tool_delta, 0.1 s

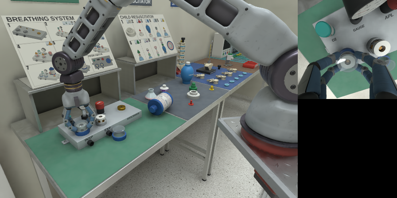R -267 396 617, 1 100 1, 91 -1 42, 32, tips 18 -24 146, 18 24 146, -18 26 146, -18 -24 146. Base. Camera 472, 0 42 91, 100 0 0

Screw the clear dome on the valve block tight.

R500500500499500494485t500511496i500485495m500483495r500517495 B500500500
